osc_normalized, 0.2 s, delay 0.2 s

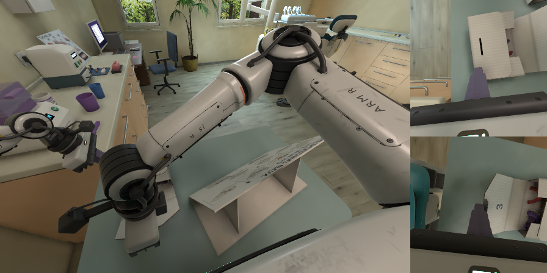R 262 83 942, -7 15 -99, 100 8 -5, 0. L 522 190 922, 6 -37 -93, -99 -12 -2, 0. Base. Camera 146 -26 1368, 68 -22 -70, -31 -95 0

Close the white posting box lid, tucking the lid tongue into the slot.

[0.094, 0.013, 0.005, -0.014, -0.126, -0.017, 1.00, 0.000, 0.000, 0.000, 0.000, 0.000, 0.000, 1.00, 0.000, 0.000, 0.000]
